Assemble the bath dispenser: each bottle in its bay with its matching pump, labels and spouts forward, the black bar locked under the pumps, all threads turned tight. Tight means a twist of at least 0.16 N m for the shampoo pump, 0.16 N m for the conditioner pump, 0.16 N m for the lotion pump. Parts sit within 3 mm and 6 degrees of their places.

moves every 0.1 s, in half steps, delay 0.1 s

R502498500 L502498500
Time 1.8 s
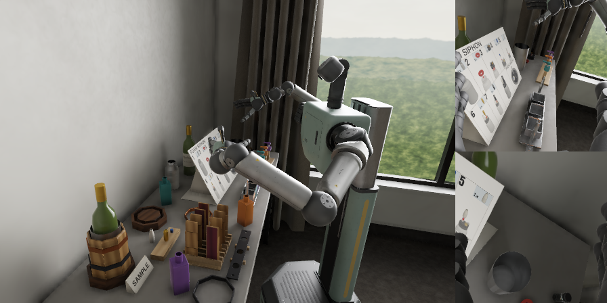C521 R524599684414550500476459588126t500425645i523574647m500574647r477574647e653593694 L505592526511507599598485490126t500576645i523426647m500426647r477426647e571609435

R502496500 L502496500
R502490500e498490500 L502490500e500490500
R504480499e500480500 L504480499e500480500
R504468499e500470500 L504468499e500468500
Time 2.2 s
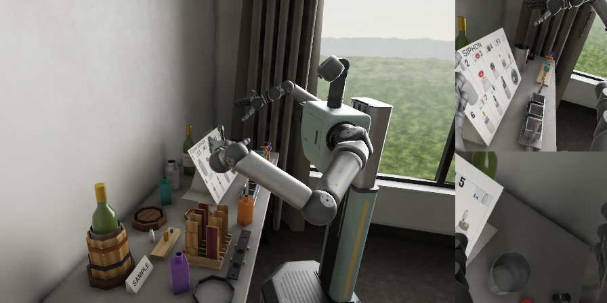C521 R524597684414550500476459588126t500425645i523574647m500574647r477574647e653592695 L505590526511507599598485490126t500576645i523426647m500426647r477426647e571608435

R504462499e498462500 L504462499e498462500
R501454498e497454503 L501454498e498456500
R501446498e495452503 L501446498e496454501
R502446500e495454503 L502448500e496456501
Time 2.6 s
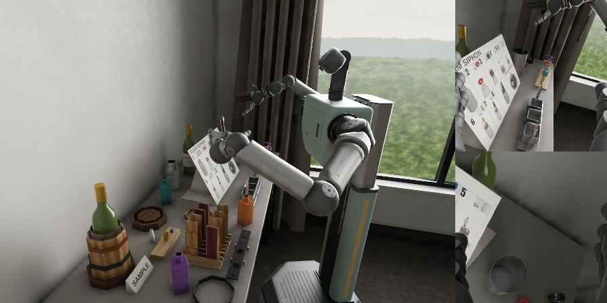C521 R524589684414550500476459588126t500425645i523574647m500574647r477574647e653584695 L505581526511507599598485490126t500576645i523426647m500426647r477426647e571600435

R502456500e498458500 L502458500e498460500
R502460500e498462500 L504462499e498462500
R504458499e498462500 L504458499e500460500
R504460499e500460500 L502460500e500460500
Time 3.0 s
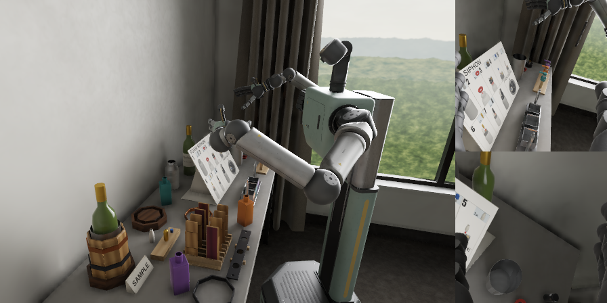C521 R524579684414550500476459588126t500425645i523574647m500574647r477574647e652575695 L505572526511507599598485490126t500576645i523426647m500426647r477426647e570591436

R502462500e500462500 L502462500e498462500
R502462500e498464500 L504462499e499464502
R502456500e498458500 L504456499e499458502
R502454500e500454500 L502454500e500454500
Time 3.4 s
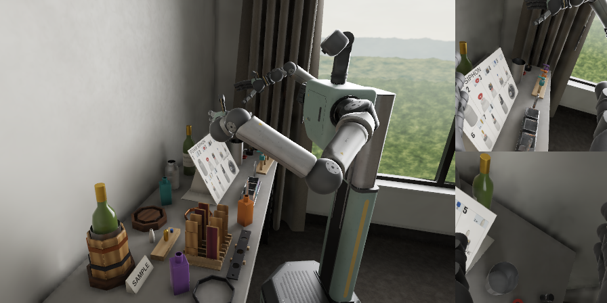C521 R524571684414550500476459588126t500425645i523574647m500574647r477574647e652567695 L505563526511507599598485490126t500576645i523426647m500426647r477426647e570583436

R504458499e500456500 L502458500e500456500
R504458499e498460500 L504460499e500460500
R502454500e497458503 L504456499e498458500
R501458498e498458500 L502458500e498458500
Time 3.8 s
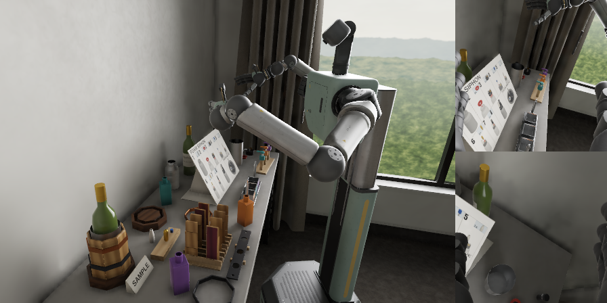C521 R524561684414550500476459588126t500425645i523574647m500574647r477574647e653557695 L505554526511507599598485490126t500576645i523426647m500426647r477426647e571574436

R501460498e500460500 L502458500e498458500
R504458499e500458500 L504458499e498458500
R504456499e498456500 L503456497e500458500
R504460499e498460500 L504460499e498460500
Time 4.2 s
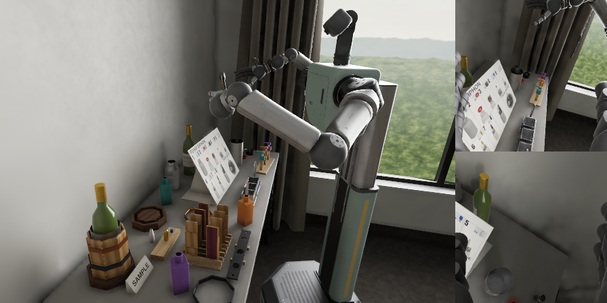C521 R524552684414550500476459588126t500425645i523574647m500574647r477574647e652548695 L505545526511507599598485490126t500576645i523426647m500426647r477426647e570565436

R502458500e498458500 L502458500e498458500
R502458500e498458500 L502458500e498458500
R502460500e498460500 L503460497e498460500
R504460499e500462500 L504462499e500460500
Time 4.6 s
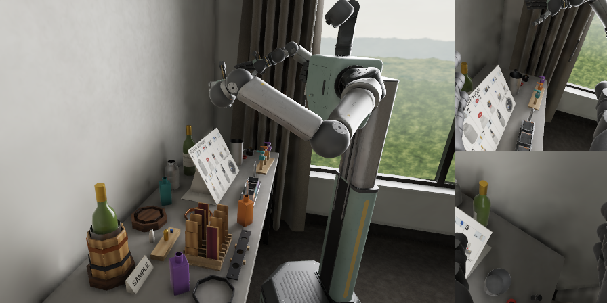C521 R524544684414550500476459588126t500425645i523574647m500574647r477574647e653539695 L505537526511507599598485490126t500576645i523426647m500426647r477426647e570556435

R504466499e501464498 L502468500e502462500
R504478499e502474500 L504478499e500472500
R502486500e500484500 L504486499e500484500
hold
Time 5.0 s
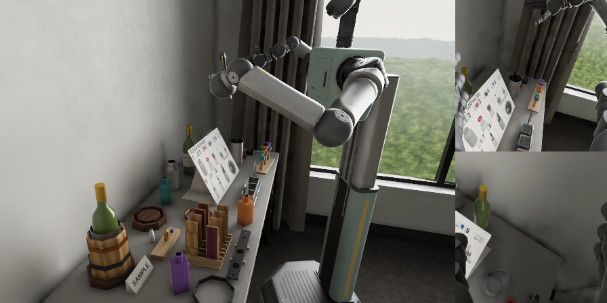C521 R524538684414550500476459588126t500425645i523574647m500574647r477574647e653532694 L505531526511507599598485490126t500576645i523426647m500426647r477426647e571548435

R501498498
hold
hold
hold
B502501496
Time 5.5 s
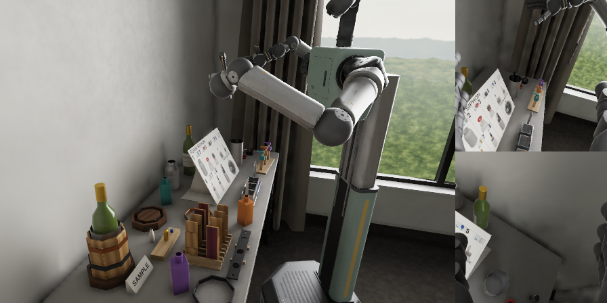C521 R524538684414550500476459588126t500425645i523574647m500574647r477574647e653531694 L505531526511507599598485490126t500576645i523426647m500426647r477426647e571548435

B507503484
B515506467
B523509451
B528510439
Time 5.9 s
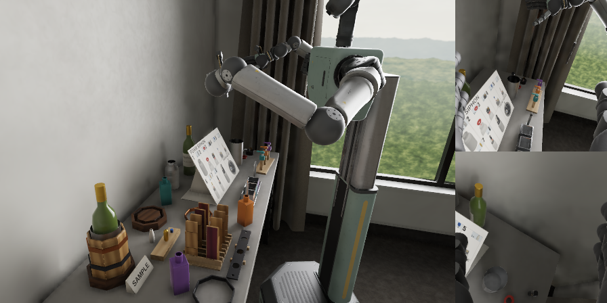C521 R528538688414550504480459589126t500425645i523574647m500574647r477574647e656531692 L502530531515507599598485486126t500576645i523426647m500426647r477426647e562548437

B531511434
B530511435
L504498500 B527510441
B522508451
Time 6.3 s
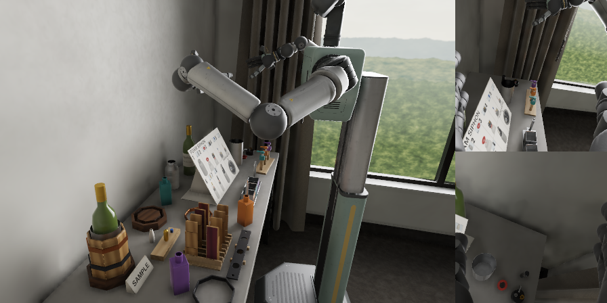C521 R539538699416551520497459591126t500425645i523574647m500574647r477574647e668531679 L484531550534507594593485467126t500576645i523426647m500426647r477426647e527548447

B516506464
B507503483
hold
hold
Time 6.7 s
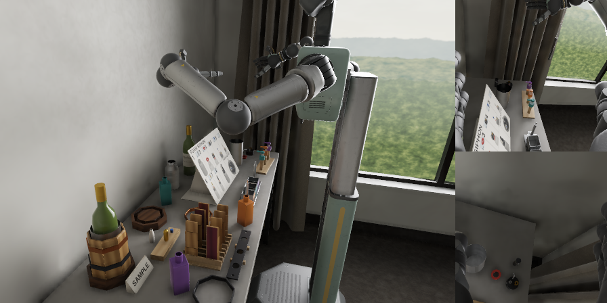C521 R548538705419550529507459591126t500425645i523574647m500574647r477574647e674532670 L476531563544507589589485457126t500576645i523426647m500426647r477426647e508548455

L502506496498500501500 B500500500
L493520497494498502500t500498500i500502500m500502500r500502500
L481542496487496502500t500495500i500505500m500505500r500505500
L474564493481494501500t500492500i500508500m500508500r500508500
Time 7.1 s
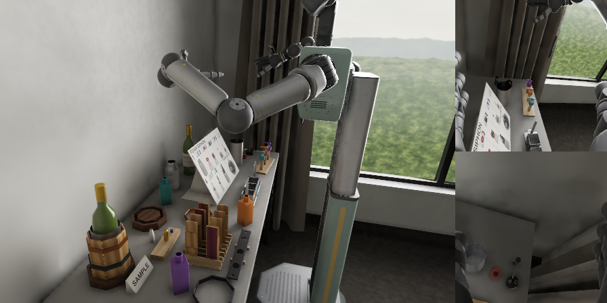C521 R549538705419550529507459591126t500425645i523574647m500574647r477574647e673531671 L477533563544509590589485458126t500575645i523426647m500426647r477426647e508547455

L472580490476492504500t500490500i500510500m500510500r500510500
L471592488472488504500t500490500i500511500m500511500r500511500
L468596488470486505500t500491500i500511500m500511500r500511500
L466598489472486504500t500493500i500511500m500511500r500511500
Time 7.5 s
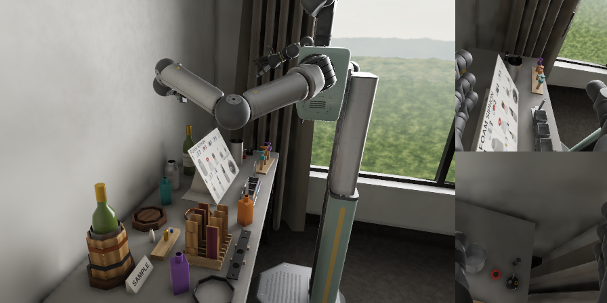C521 R548538705419550529507459591126t500425645i523574647m500574647r477574647e673531671 L469550561537525589592480467110t500565645i523438647m500438647r477438647e507544455

L465600490473486506500t500494500i500511500m500511500r500511500
L465600490473486506500t500494500i500510500m500510500r500510500
L465600490471484507500t500493500i500504500m500504500r500504500e497502507
L467600491471482507500t500492499i500503500m500503500r500503500
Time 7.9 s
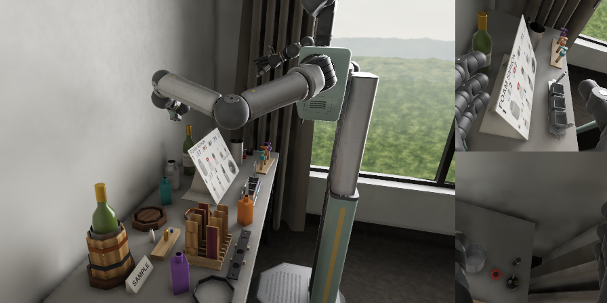C521 R548538705419550529507459591126t500425645i523574647m500574647r477574647e673531671 L461572559527544586596478481090t500558646i523450647m500450647r477450647e506545457

L466598489474480508500t500495500i500500499m500500499r500500499
L467598491477480508500i500505500m500505500r500505500
L467600491477480508500t500501500i500501500m500501500r500501500
L467600491477480508500t500498499
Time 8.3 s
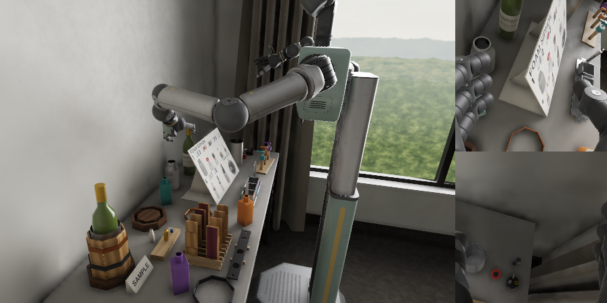C521 R548538705419550529507459591126t500425645i523574647m500574647r477574647e673532671 L453595557513561578598481499081t500552645i523453646m500453646r477453646e506548459

L465600490477480508500t500496500i500501500m500501500r500501500
L465600490478478510500t500488500i500505500m500505500r500505500
L467598491479478512500t500497500i500499500m500499500r500499500e502526518
L468600492481478511500e503528522
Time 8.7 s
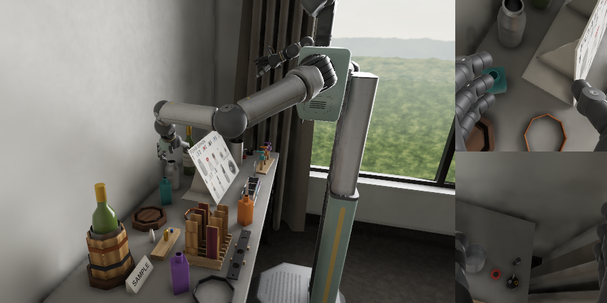C521 R548538705419550529507459591126t500425645i523574647m500574647r477574647e673532671 L444617555498573568598488516075t500549645i523455647m500455647r477455647e506554463

L470586491483480511500i500497500m500497500r500497500e503528522
L477574494485482510500e504528521
L482550495491486508500e503520515
L492528496496492505500
